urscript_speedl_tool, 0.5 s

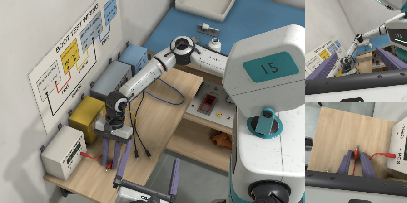R -180 1411 928, -15 92 -36, -92 0 39, 30. L -16 1025 697, 17 7 98, 93 32 -19, 128. Camera 1427, -1 75 66, 100 1 0

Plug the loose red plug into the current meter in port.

speedl(in_tool([0.000, 0.000, 0.001, 0.00, 0.00, 0.00]), a=5) # right
rq_move(255) # right
speedl(in_tool([0.000, 0.000, 0.000, 0.00, 0.00, 0.00]), a=5) # left
rq_move(0) # left
